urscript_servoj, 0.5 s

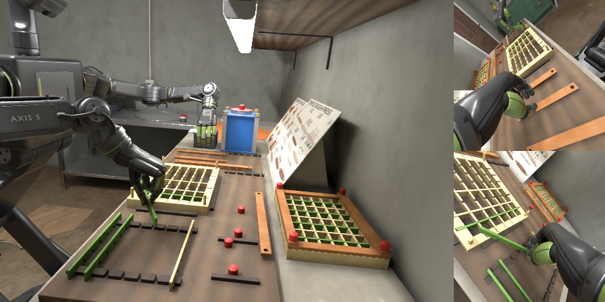R joints 79 70 -82 123 64 -58 36, 453 -231 934, 1 1 -100, 92 39 1, 0, tips 15 40 125, 16 55 126, 6 45 63, -10 43 56, -22 42 51. L joints 69 57 -60 79 111 -86 -70, 490 299 936, 1 0 -100, -1 100 0, 17, tips 15 -31 124, 21 -63 126, 5 -63 126, -13 -63 121, -27 -66 109. Torso joints 392. Base. Camera 658 -793 1232, -6 96 -28, 99 8 7
servoj([1.3825, 1.2131, -1.4330, 2.1466, 1.1241, -1.0151, 0.6316]) # right
rq_move(255) # right
set_thumb([0.015, 0.040, 0.125]) # right
set_index([0.016, 0.055, 0.126]) # right
set_middle([0.006, 0.045, 0.063]) # right
set_ring([-0.010, 0.043, 0.056]) # right
set_little([-0.022, 0.042, 0.051]) # right
servoj([1.1971, 0.9884, -1.0476, 1.3725, 1.9405, -1.5022, -1.2234]) # left
rq_move(210) # left
set_thumb([0.015, -0.031, 0.124]) # left
set_index([0.021, -0.063, 0.126]) # left
set_middle([0.005, -0.063, 0.126]) # left
set_ring([-0.013, -0.063, 0.121]) # left
set_little([-0.027, -0.066, 0.109]) # left
set_torso([0.392])
set_base([0.000, 0.000, 0.0000])

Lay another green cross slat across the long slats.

servoj([1.4334, 0.8950, -1.4363, 1.8914, 1.5437, -0.9388, -0.0690]) # right
set_thumb([0.017, 0.052, 0.121]) # right
set_index([0.018, 0.043, 0.121]) # right
servoj([1.1958, 0.9901, -1.0472, 1.3752, 1.9411, -1.5008, -1.2232]) # left
set_middle([0.005, -0.063, 0.125]) # left
set_little([-0.027, -0.065, 0.109]) # left
